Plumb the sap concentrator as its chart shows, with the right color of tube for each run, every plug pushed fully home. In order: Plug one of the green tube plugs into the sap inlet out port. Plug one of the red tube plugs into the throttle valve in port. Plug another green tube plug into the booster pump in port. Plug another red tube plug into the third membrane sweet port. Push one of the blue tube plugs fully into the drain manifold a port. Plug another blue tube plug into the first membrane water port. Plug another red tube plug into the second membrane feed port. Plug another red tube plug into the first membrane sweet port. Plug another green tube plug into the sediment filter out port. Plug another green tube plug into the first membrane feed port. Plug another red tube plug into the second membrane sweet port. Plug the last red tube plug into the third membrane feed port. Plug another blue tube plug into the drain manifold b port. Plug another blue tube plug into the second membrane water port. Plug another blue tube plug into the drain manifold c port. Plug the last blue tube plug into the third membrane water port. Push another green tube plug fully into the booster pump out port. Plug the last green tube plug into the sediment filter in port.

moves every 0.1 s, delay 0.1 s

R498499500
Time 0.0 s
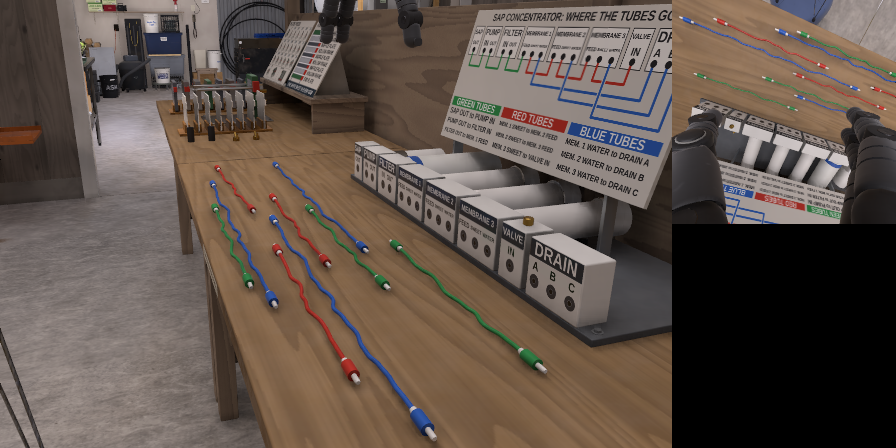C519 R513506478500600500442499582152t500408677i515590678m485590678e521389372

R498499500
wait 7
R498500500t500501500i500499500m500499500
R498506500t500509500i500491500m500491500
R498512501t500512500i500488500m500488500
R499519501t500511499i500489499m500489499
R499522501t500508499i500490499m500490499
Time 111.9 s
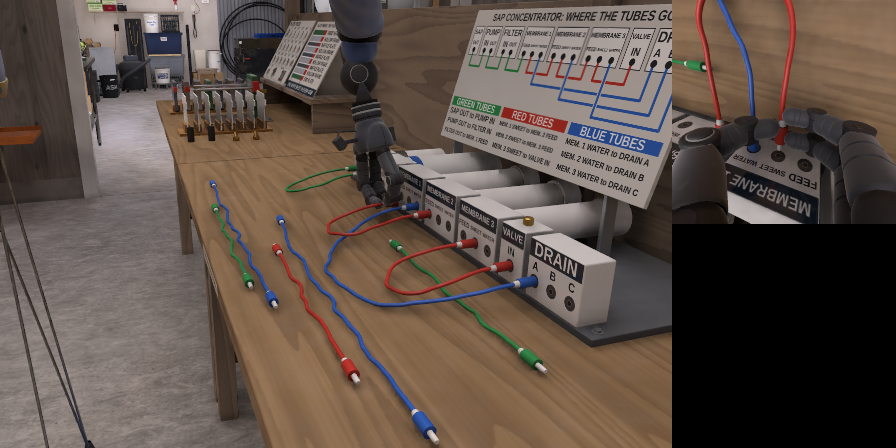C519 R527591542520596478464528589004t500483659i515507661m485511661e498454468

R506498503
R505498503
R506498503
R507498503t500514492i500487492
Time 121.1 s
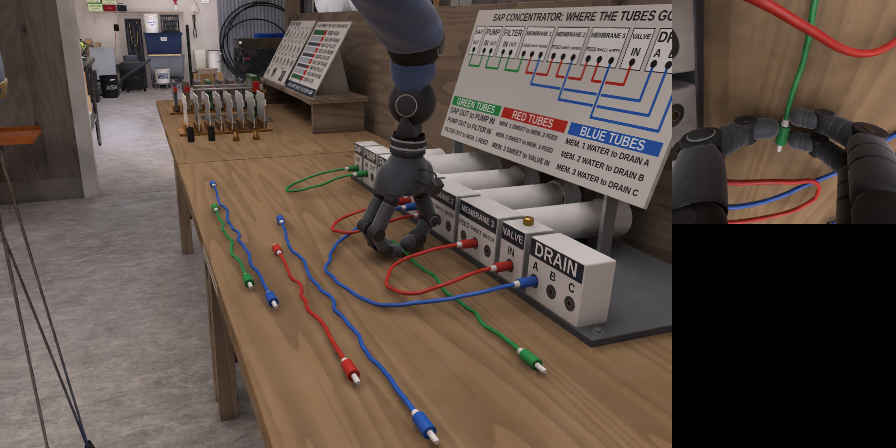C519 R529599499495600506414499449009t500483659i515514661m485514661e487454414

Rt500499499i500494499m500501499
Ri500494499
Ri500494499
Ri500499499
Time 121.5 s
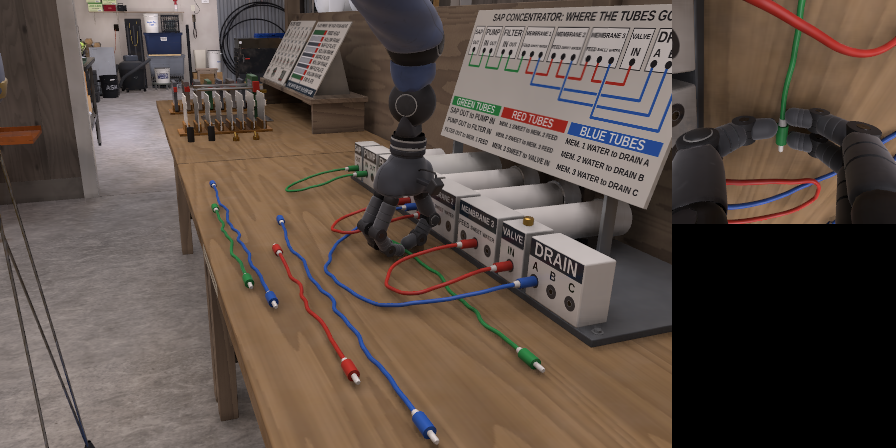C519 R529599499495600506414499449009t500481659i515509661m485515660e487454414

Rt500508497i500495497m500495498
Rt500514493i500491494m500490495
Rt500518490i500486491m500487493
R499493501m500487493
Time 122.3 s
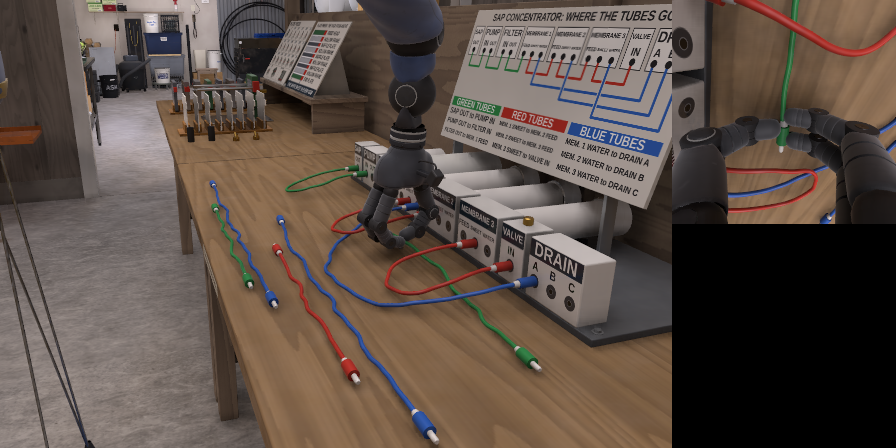C519 R529593499495600506414499449004t500485658i515509660m485513659e486451411

R499492501
hold
hold
hold
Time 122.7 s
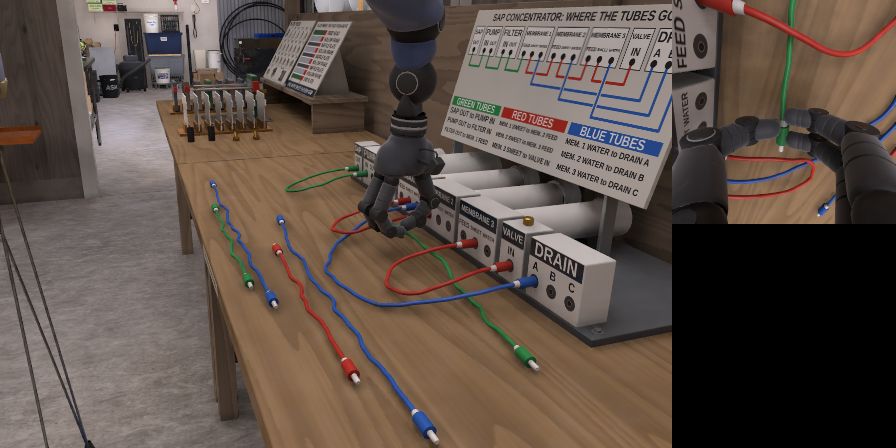C519 R529590499495600506414499449004t500484658i515509661m485513660e485450411

R496492508499500499500
R493485519497500498500
R488479533496500497500t500512493i500488493m500489495e511490528
R484477545496500497500t500513492i500487492m500489494e513488535
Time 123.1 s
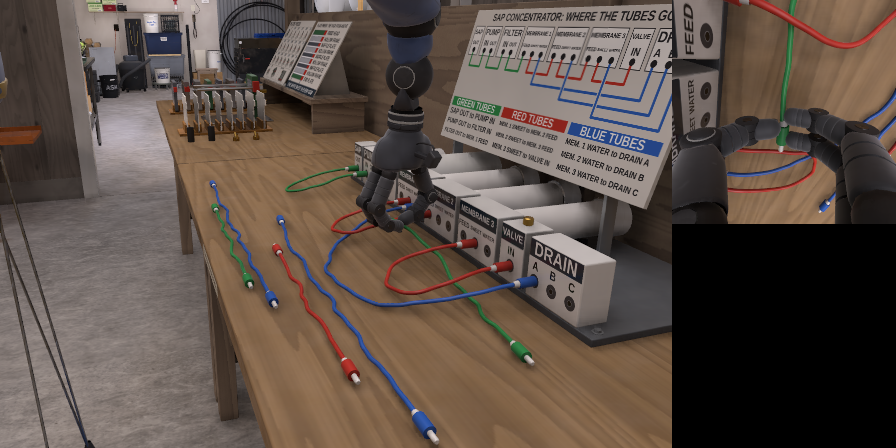C519 R527587504497600504414499449004t500484658i515509661m485513660e488448417

R480483552497500498500t500514492i500486492m500488494e514492541
R477490554t500516491i500485492m500487493e514497546
R476495554499502500500t500515491i500486492
R477498554500506500500t500512493i500489494m500490495
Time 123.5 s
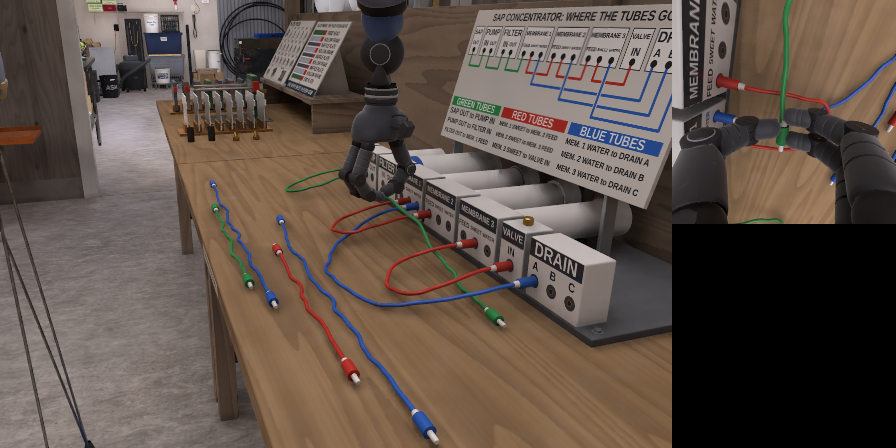C519 R518580527499600500414500449004t500485659i515508661m485513660e494445437

R480500548500515500500t500513493i500488493m500489495
R486498542501524500500t500515492i500486492m500488494e505508533
R491499531501531500500t500516490i500485491m500486493e504509521
R496498522501536500500t500517489i500484490m500486492e502513514
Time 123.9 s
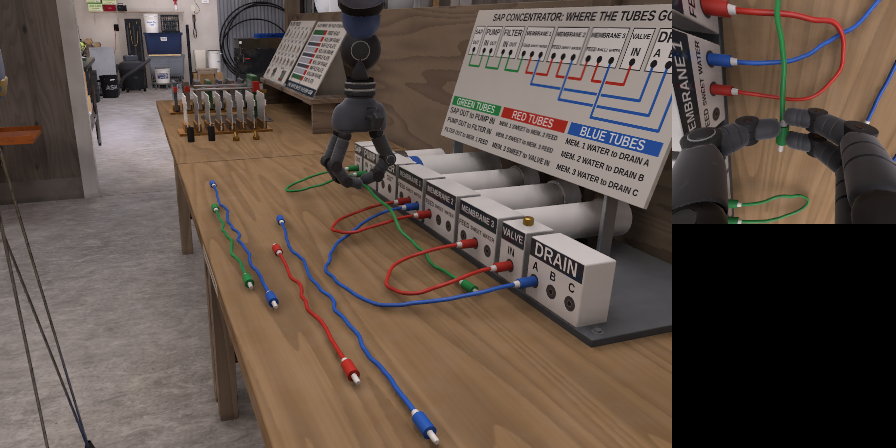C519 R511581547499600500403500475004t500485659i515508661m485513660e496448451

R499498518502539500500e502511508
R499501515501540500500
R501498516501540499500
R500501516501539499500
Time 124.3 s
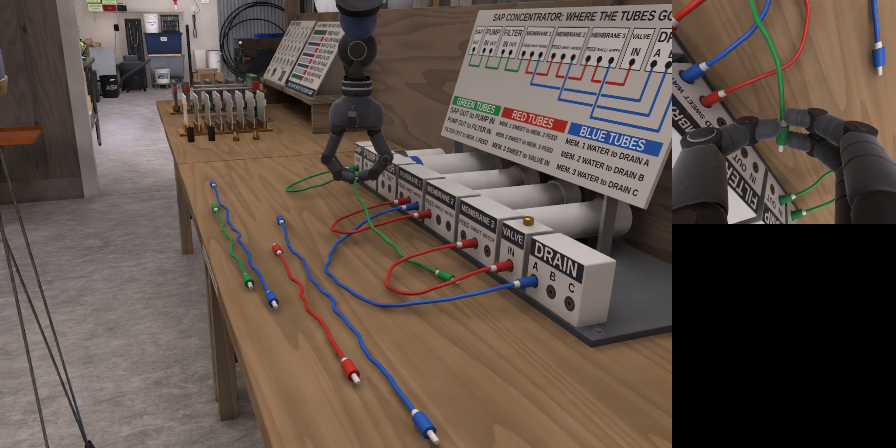C519 R511581555500600502406499534003t500485659i515508661m485513660e497453455

R500500516501539499500
R501502515501539499500e501511513
R505510514501535498500e501512516
R510517512501530497500
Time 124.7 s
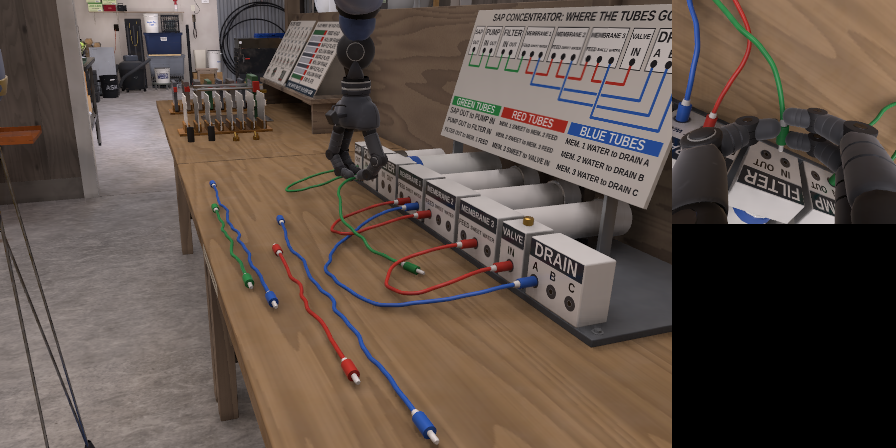C519 R512583562503600503442499581003t500485659i515508661m485513660e497458461

R511517508501521498500
R507515504501511498500
R503507502501505499500t500516490i500486491
R500501500t500514491i500487492m500488493
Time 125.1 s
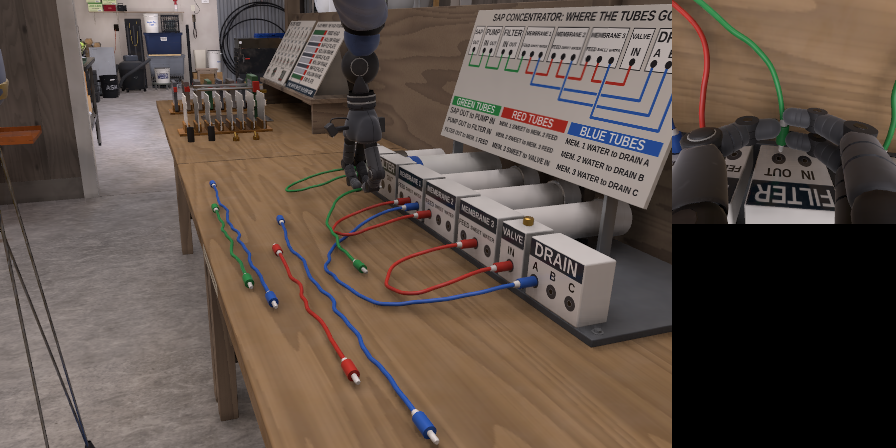C519 R517591565506600502466500594003t500485659i515508661m485513660e497464464

R499498500500500499500t500513493i500488494m500489495
hold
R499498501i500488493
R504498502499498501500
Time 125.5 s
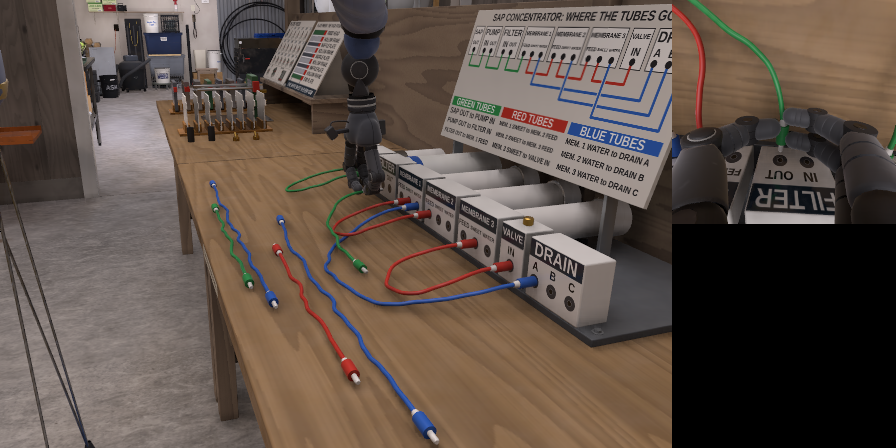C519 R517591565506600502466500594004t500484659i515508662m485513661e497464464

R508497503499497502500
R508497503
R506498502
R505498502
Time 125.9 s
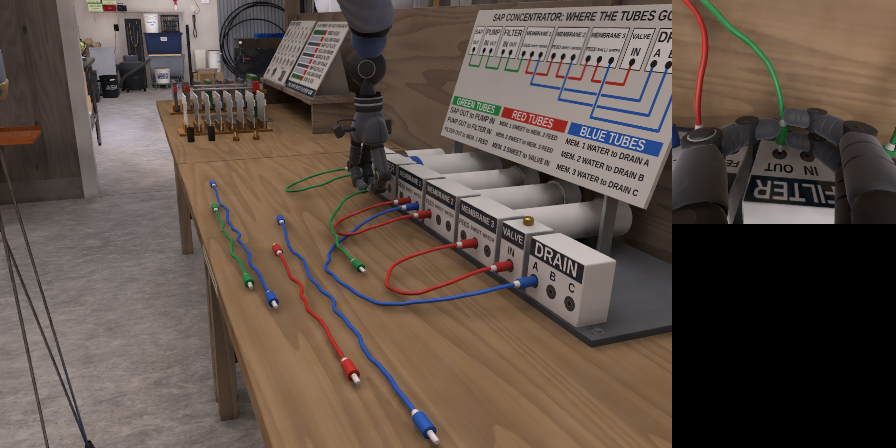C519 R521590566504600502464500593004t500484659i515508662m485513661e497464466

R506498502
R507498503
R509498504t500515491i500487492m500488493
R510498504t500516490i500485491m500486492
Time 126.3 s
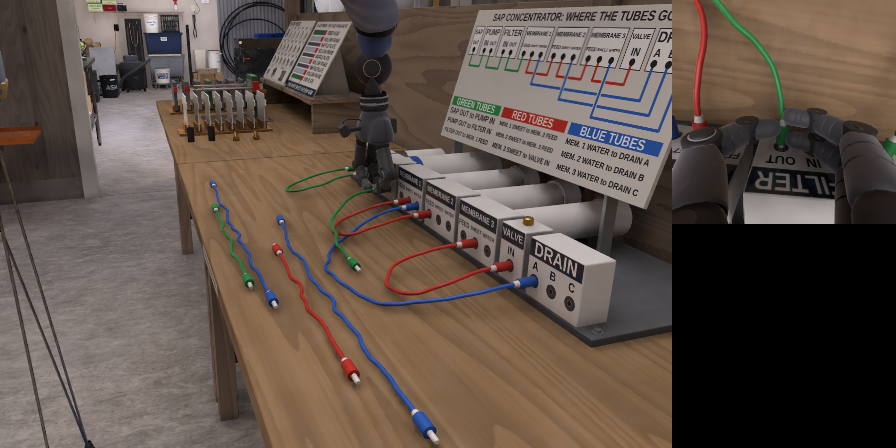C519 R523590567504600502464500593004t500484659i515508662m485513661e497464468

R511497504t500518489i500484490m500485492
R509497504m500485491
hold
R506498502t500518488
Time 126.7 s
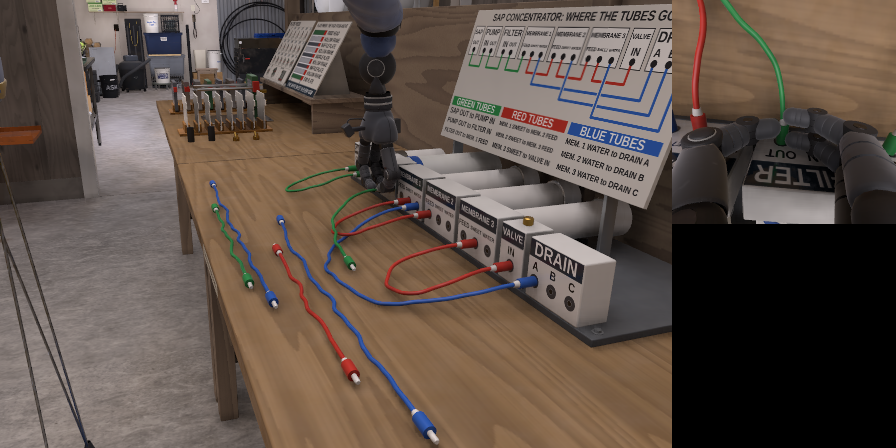C519 R525590567504600501464500593003t500484659i515508661m485512661e497464469

R503498501
R500498500e500497501
R498498500
R498498500
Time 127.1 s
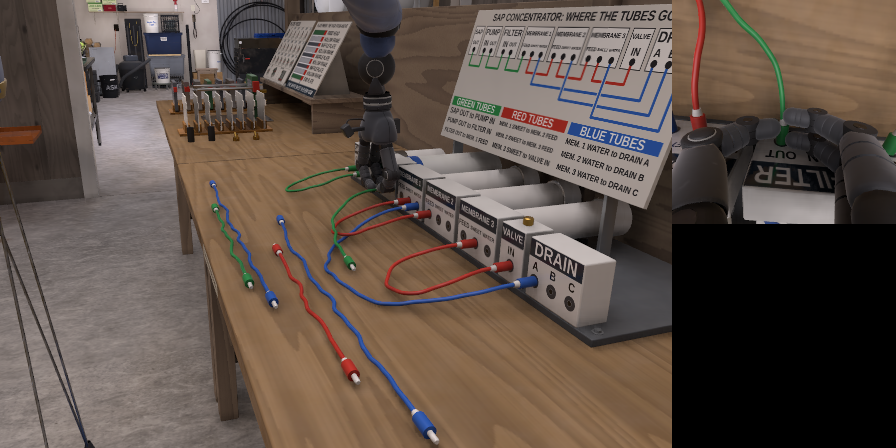C519 R525590567505600502464500593003t500485659i515508661m485513661e497463469

R498498500
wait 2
Rt500515491i500486492m500487493
Rt500513492i500488493m500489494
Rt500508494i500494495m500494496
Rt500499498i500505497m500502498
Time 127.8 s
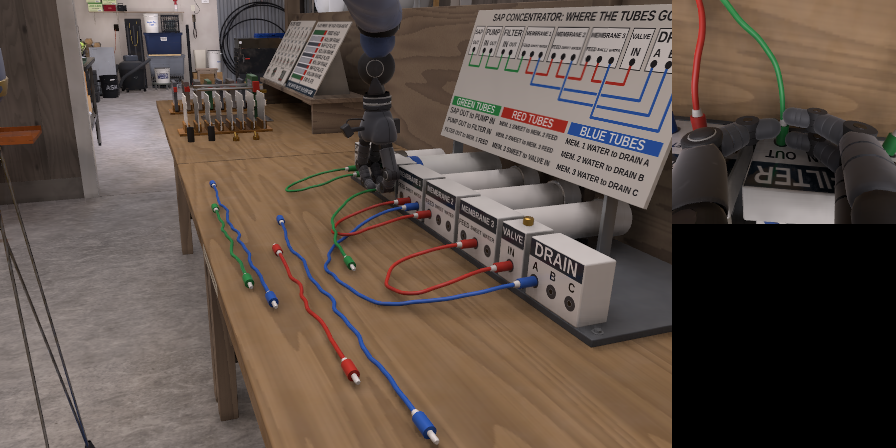C519 R524590567504600502464500593004t500484659i515508662m485513661e497463468

Rt500493500i500511498m500508499
R498498500499501500500t500492501i500512499m500509500
Rt500494500i500510500
R498497500500501500500i500505500
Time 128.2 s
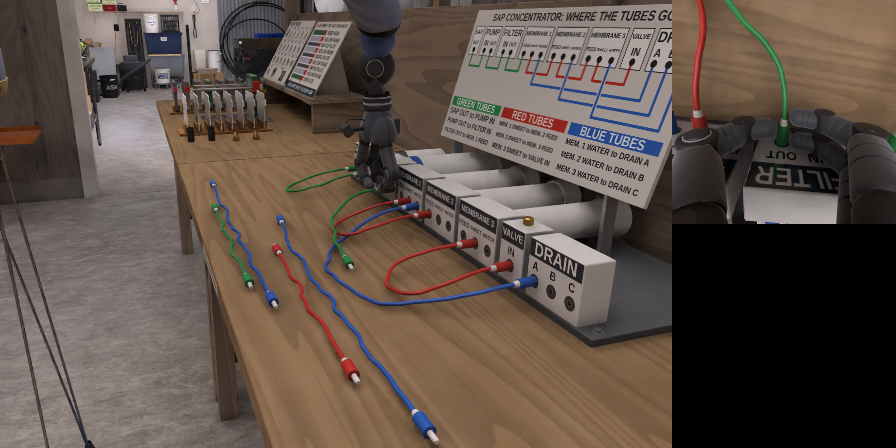C519 R524590567504600501465501594019t500478659i515519660m485520660e497463469

R494489498t500500499i500501500m500501500
R489479497500501500500
R481470494500508502500
R475468489499516503500e501482489
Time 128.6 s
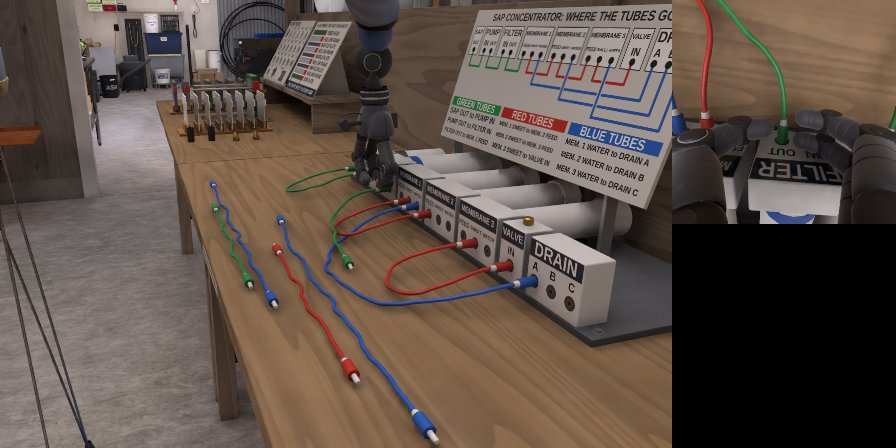C519 R521584566504600501467500595023t500477658i515522660m485522660e497460465

R476473477499522503500e501477481
R481480465499525503500
R489488453500525502500
R493498445500524501500e493503448
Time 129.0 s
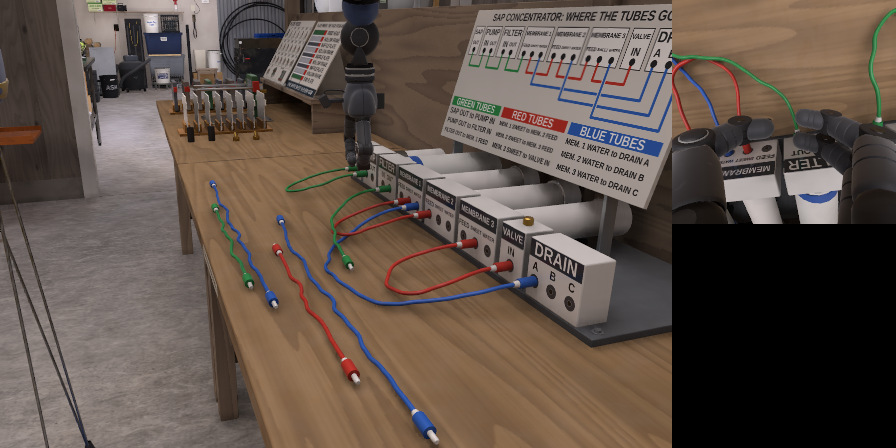C519 R512574554501600500500500600022t500477658i515522660m485522660e496454449

R496499444500523501500
R497500446499523501500
R496502446499523501500
R496503446500523500500
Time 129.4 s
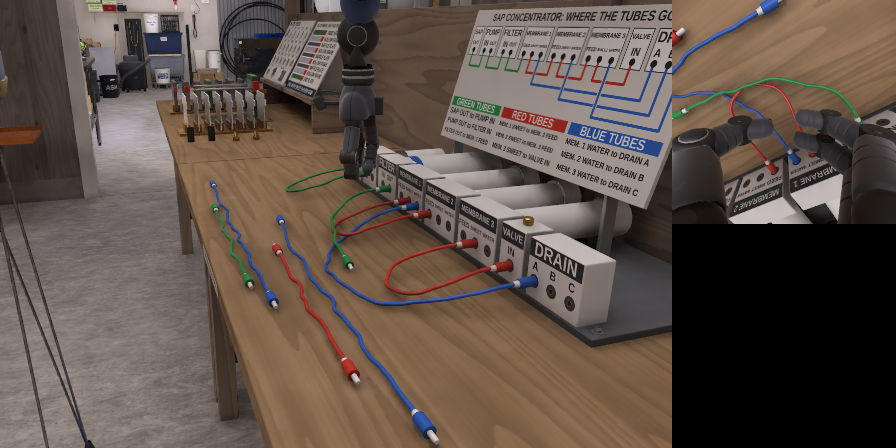C519 R511575530500600500536500593022t500477658i515522660m485522660e491455426

R496505445500523500500
R496506445499523500500
R496508446499523500500e479501455
R496509446500523500500e477502456
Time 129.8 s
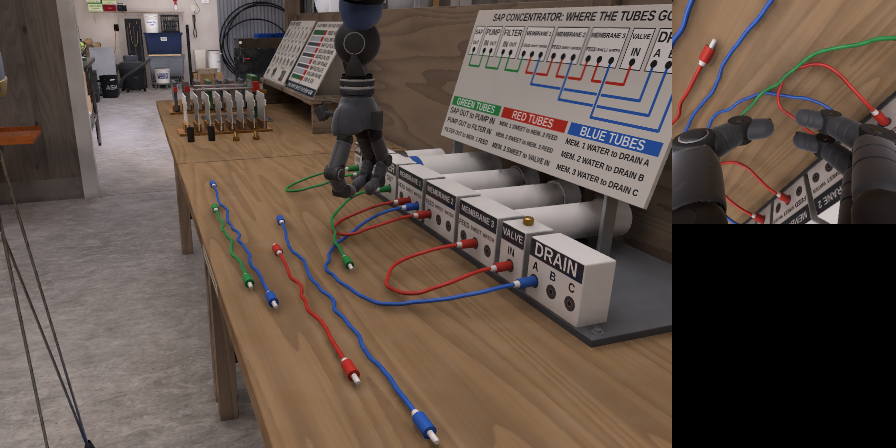C519 R510577505501600500566500575022t500477658i515522660m485522660e482457404

R497509449500522500500e476503458
R496508454500519500500
R496506465500514500500
R498503478500510500500
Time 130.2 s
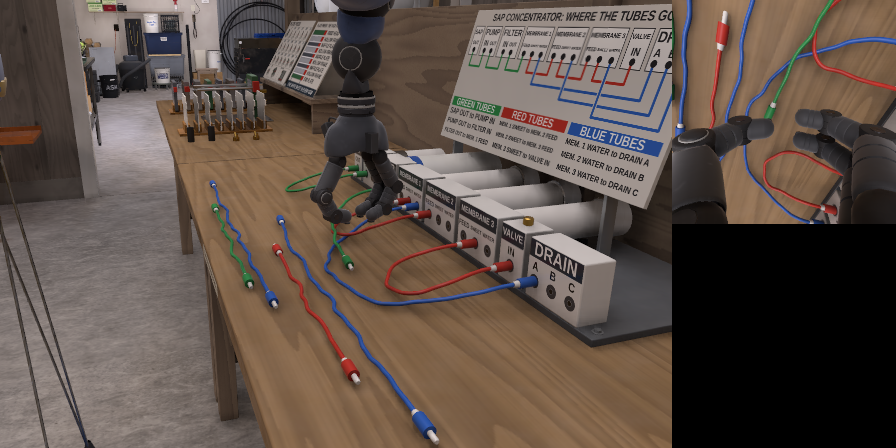C519 R509582483500600500586500551022t500477658i515522660m485522660e472458388

R499500490
hold
R499498501499500500500
hold
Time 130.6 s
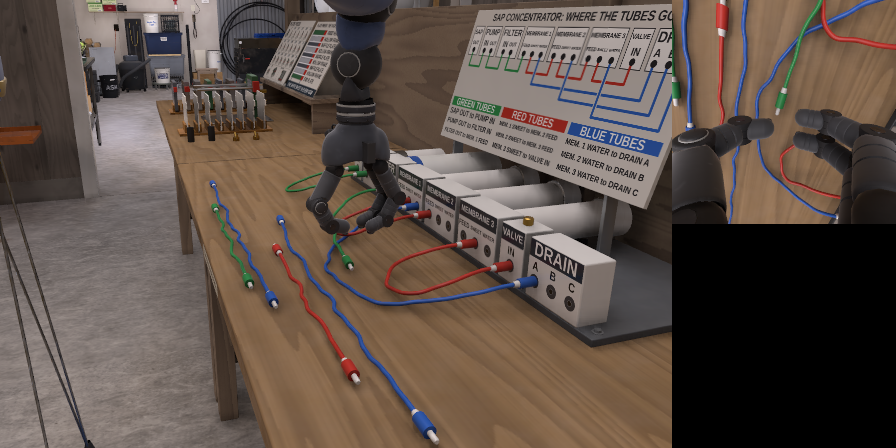C519 R509583479500600500589500545022t500477658i515522660m485522660e471458386

hold
R497505503500498500500
R495512507500496501500
R492519511500495501500
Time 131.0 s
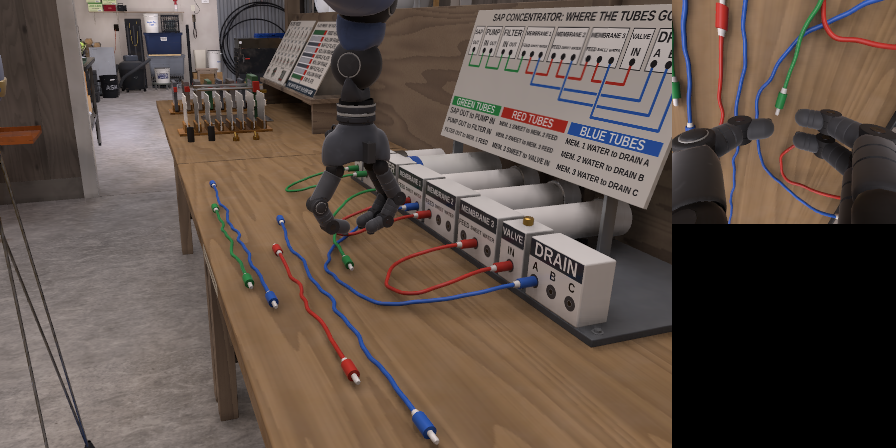C519 R508585480500600500588500547022t500477658i515522660m485522660e472459388

R491524512500494501500
R493524510500495501500
R495521505e506506510
R497515502500499500500
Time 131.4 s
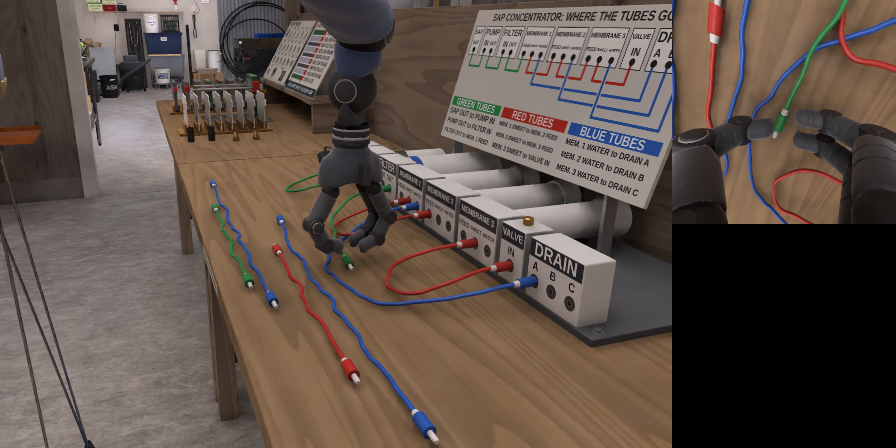C519 R506596484498600499585502553022t500477658i515522660m485522660e476463394

R498508500
R498503500
hold
hold
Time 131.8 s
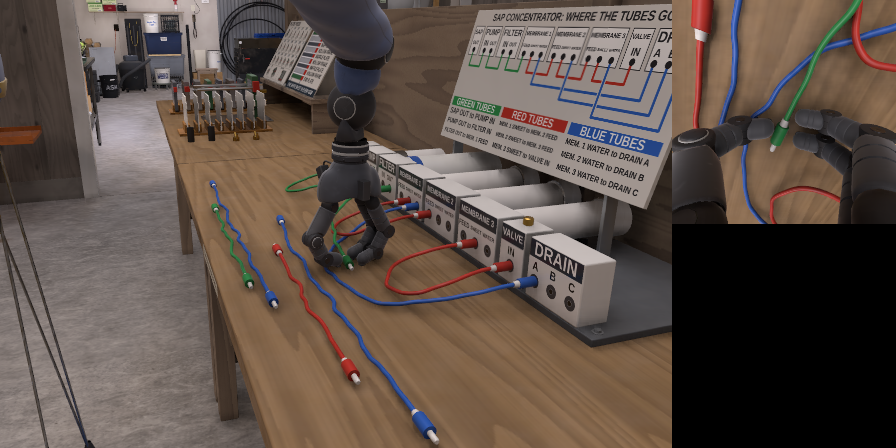C519 R506599485498600499584502554022t500477658i515522660m485522660e476463395

R499498500
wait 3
Rt500505500i500495500m500495500
hold
Ri500495500m500495500
Rt500503500i500495500m500495500
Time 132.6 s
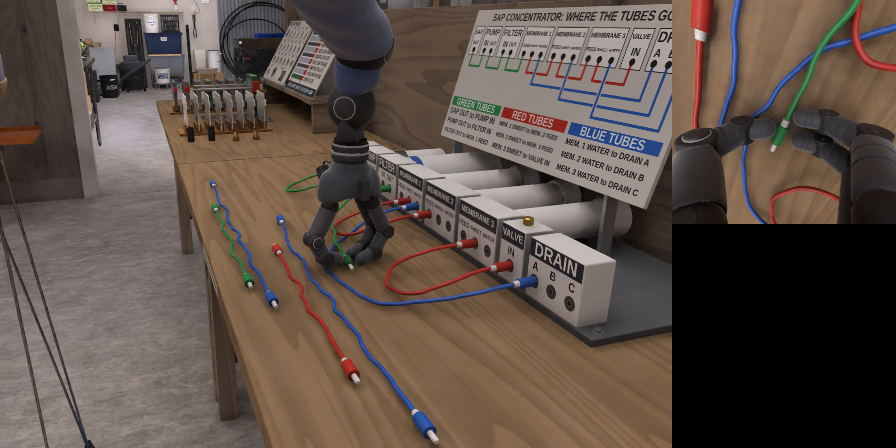C519 R506599484498600499584502554014t500481658i515518660m485518660e476463394

Ri500495500m500495500
Rt500498500i500495500m500495500
Ri500495500m500500499
Ri500494500m500501500
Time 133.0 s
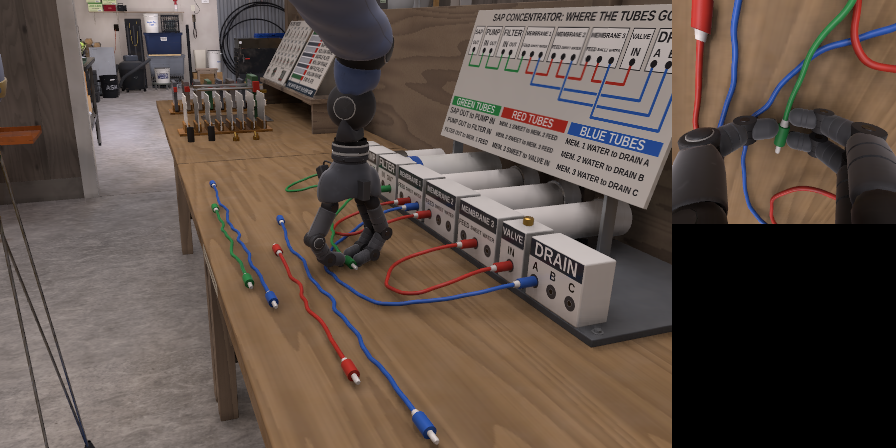C519 R506599484498600499584502554010t500481659i515514661m485513660e476463394

Ri500494499
Ri500494499
Ri500494499
Ri500494499
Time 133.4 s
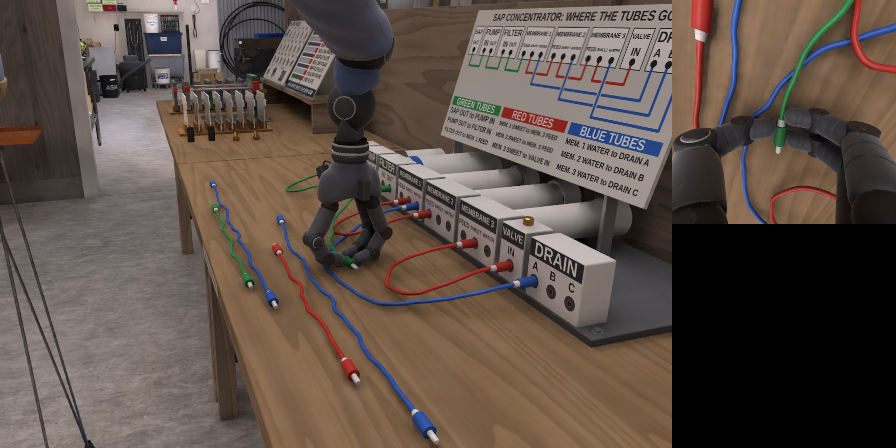C519 R506599484498600499584502554010t500479659i515509661m485514660e476463394

Rt500508497i500495497m500495498
Rt500514493i500491493m500490495
Rt500519490i500487491m500486493
Ri500486491
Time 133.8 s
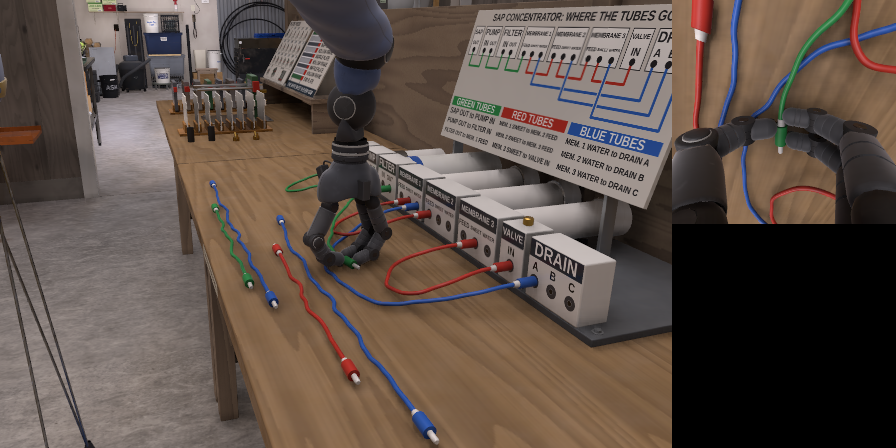C519 R506599484498600499584502554006t500482658i515508660m485512659e476463394

R498493500
R498484500t500516491i500485491m500487493
R499480501
R499479501
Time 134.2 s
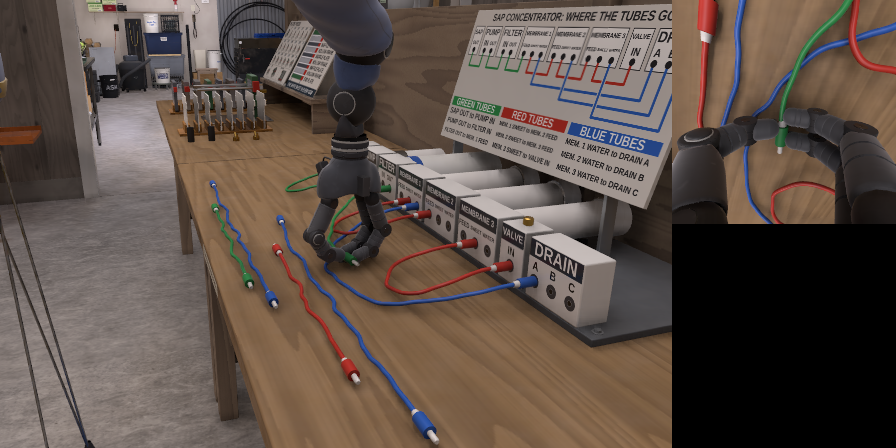C519 R505595484498600499584502554005t500483658i515508661m485512660e475462393

R499484501
hold
R499498500
hold
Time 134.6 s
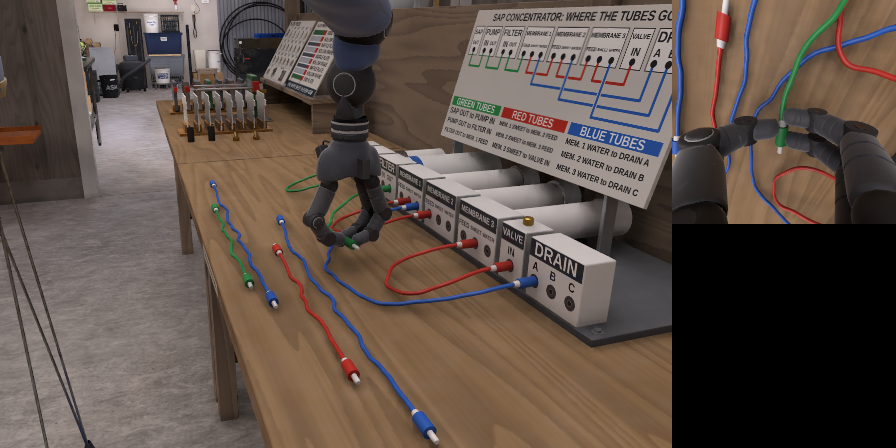C519 R506591485498600499584502553005t500483658i515508661m485512660e475461392

hold
hold
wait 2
R500492509500496499500
R502485520500492499500
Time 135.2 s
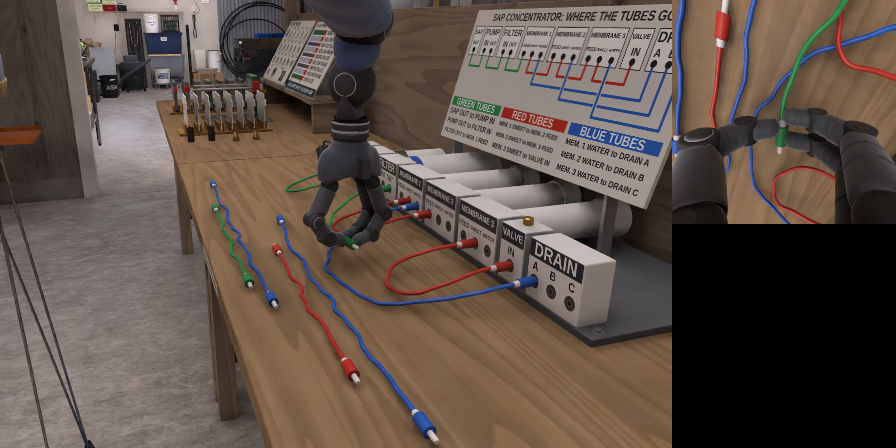C519 R506590485498600499584502554005t500483658i515508661m485512660e476461393

R504480533500486499500
R506478542501481499500e518492531
R506483548501476499500
R507490549500473499500
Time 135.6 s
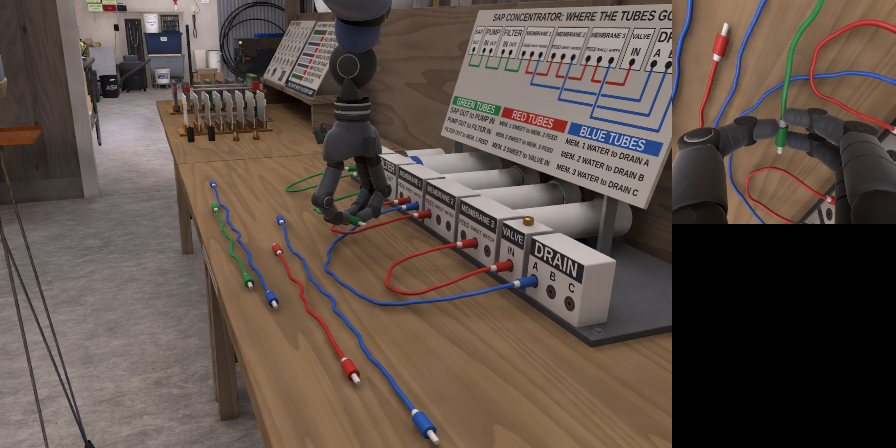C519 R508582501500600500568500573005t500483658i515508661m485512660e483458406

R507496547500472500500
R507498547500472500500
R506499547500472500500e517498548
R506498548499471500500e517495554
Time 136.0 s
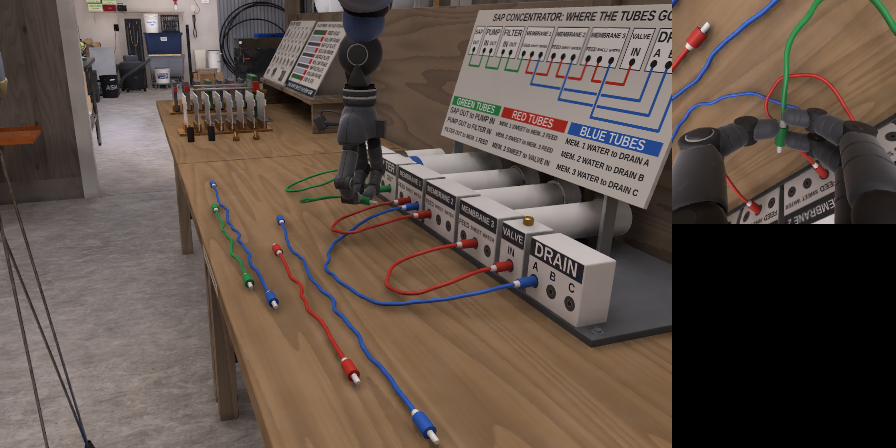C519 R512582522499600500531501595004t500483658i515507661m485512659e491457427

R508499549496472499500
R509502548494473499500
R512510542492474499500
R515519533491476498500
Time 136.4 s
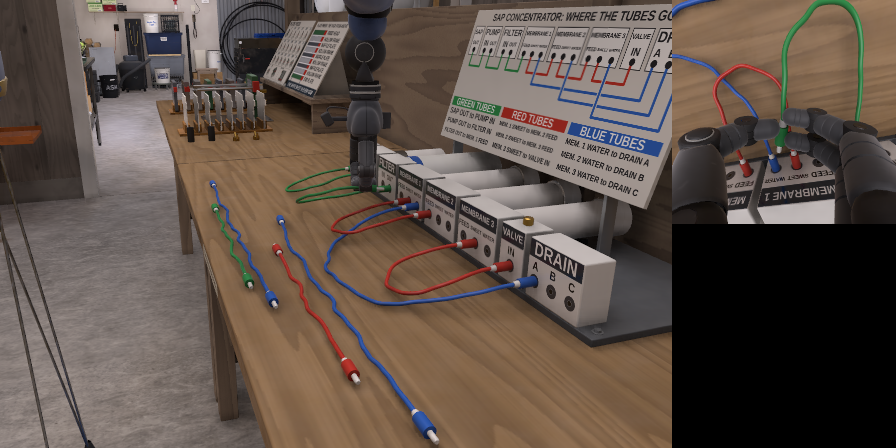C519 R516583543501600493489507599004t500483658i515507661m485512659e497456455

R513520519493482497500e503506549
R509515507495489497500
R504506500498495498500
R500501500
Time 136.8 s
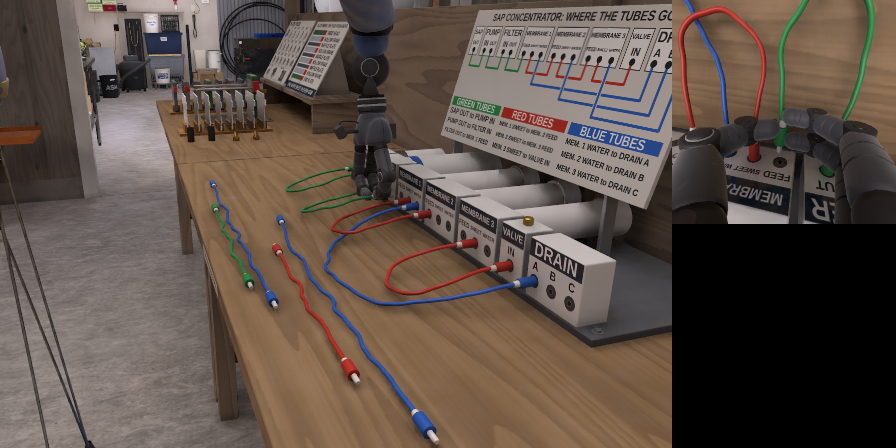C519 R522591550506598483466518592004t500483658i515507660m485512659e497457469

hold
hold
hold
R503498502501498498500
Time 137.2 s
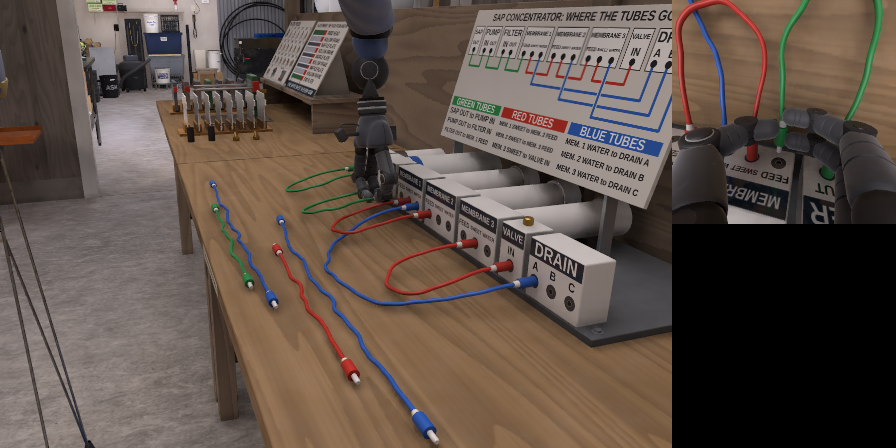C519 R522591550506598484465517592004t500483658i515507660m485512659e497457470

R508497503501497497500
R508497503501498497500
R506498503
R505499502
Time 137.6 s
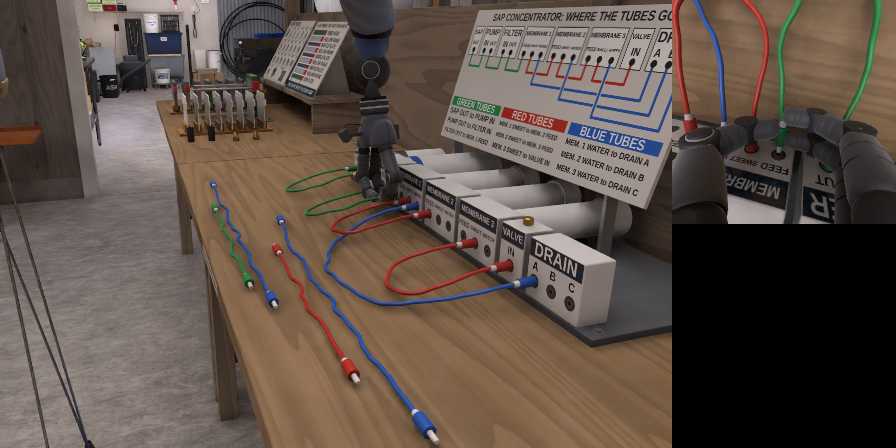C519 R525591551510598485463517591004t500483658i515507660m485512659e497457470

R506498503
R507498503
R509498503
R510498504
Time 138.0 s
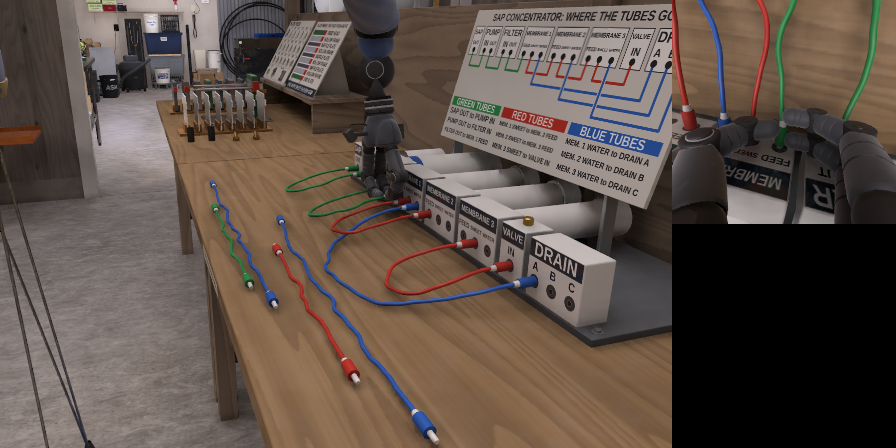C519 R528591552510598485463517591004t500483658i515507661m485512659e497457471

R511497505500500500500
R508498504
R508498503
R506498502
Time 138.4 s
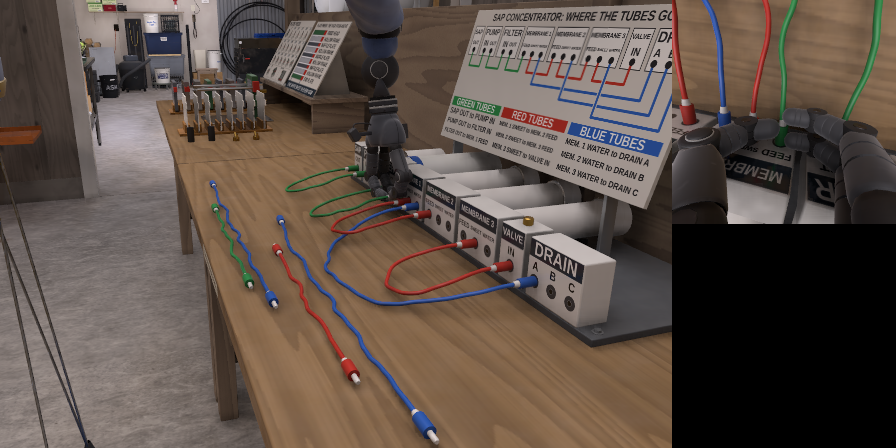C519 R530591552510598485463518591004t500483658i515508661m485512659e497458472

R503498501
R500498500
R498499500
R498499500
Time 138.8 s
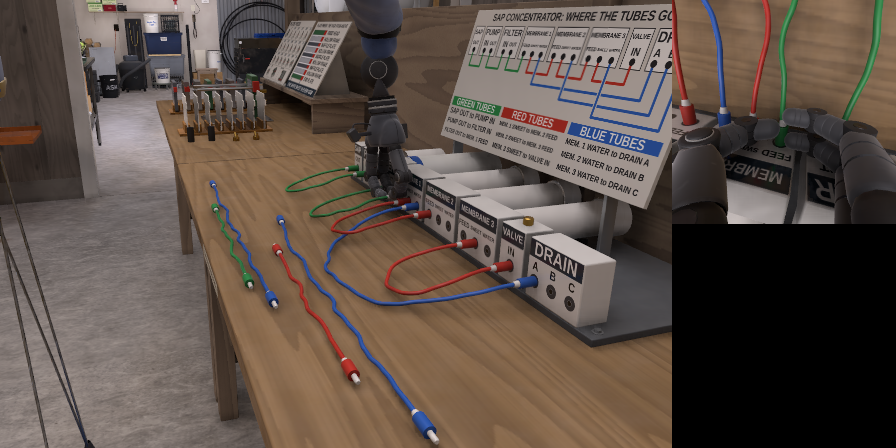C519 R529591552510598485463517591004t500483658i515507661m485512659e497458471

hold
R498499500
hold
Rt500516490m500487493
Rt500511494i500492494m500492496
Rt500501499i500504498m500502499
R498499500500499500500t500495500i500512499m500509500
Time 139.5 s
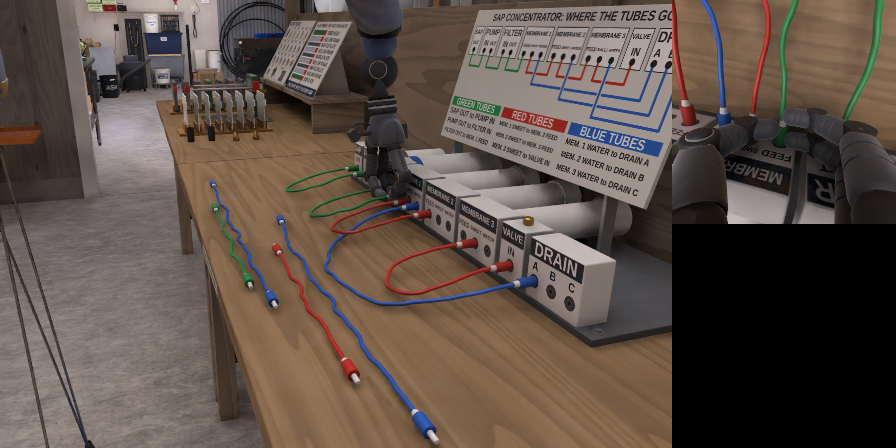C519 R529591552510598485463518591004t500483658i515508661m485512659e497458471

Rt500493501i500513499m500510501
R498499500500499500500t500493502i500511500m500510502
R497498501t500494502i500505500m500510502
R493490501i500501500m500509502
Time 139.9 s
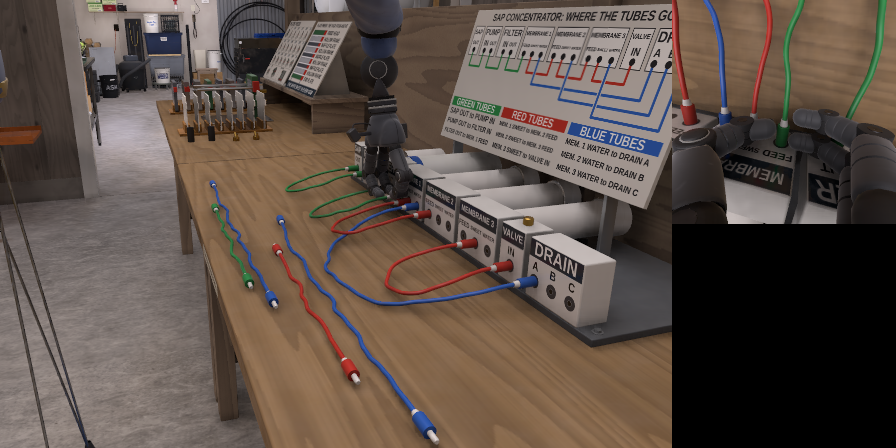C519 R529591552510598486462517591019t500478658i515522660m485518659e497457470

R488481500501499501500t500496501m500509502e501489495
R482474496504493504500t500501500
R476470491507486506500m500499500
R472472483508479508500m500496499
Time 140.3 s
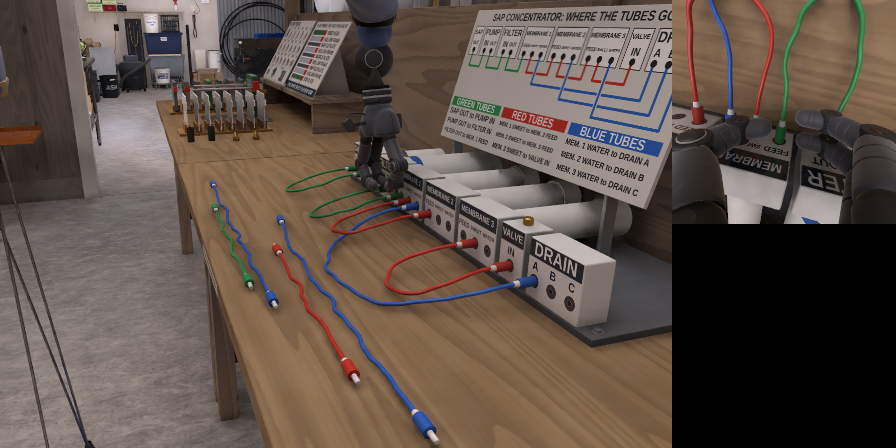C519 R524582551508599491455512588027t500475659i515522660m485526661e497451460

R469477476507475508500t500501499
R468486471504473506500m500497500
R467495469501471503500e493494464
R468499468500470501500e493494467
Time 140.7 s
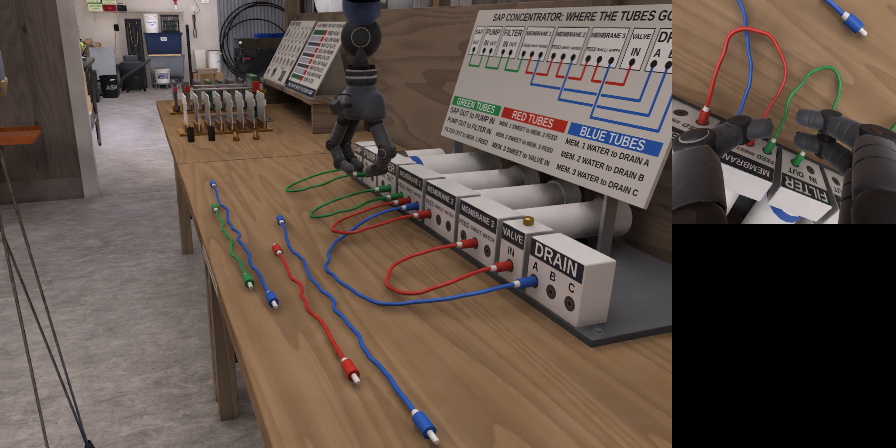C519 R510575540501600500424501565023t500477658i515522660m485522660e495447440

R467500466499471501500e492499465
R468500466500471501500e491498468
R467504465499471501500
R469503467500472501500
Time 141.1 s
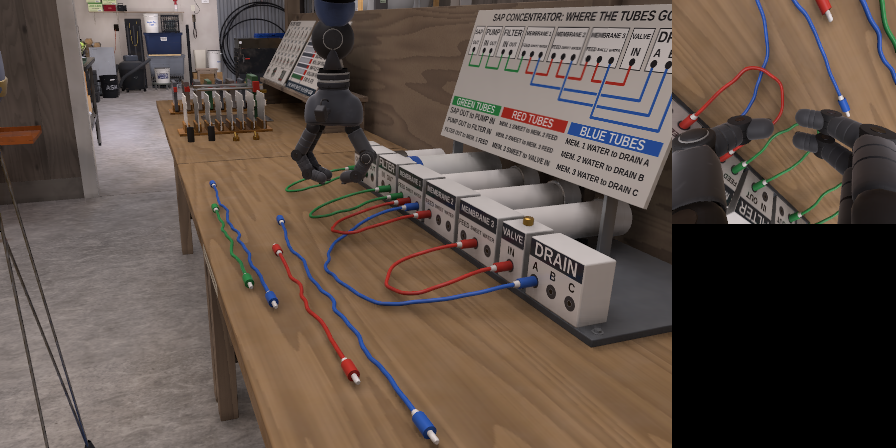C519 R497575525501600500403501525023t500477658i515522660m485522660e491446425

R468507466500472501500
R469507467500471500500
R469509468499472500500e488505471
R470509469499474501500e488504474
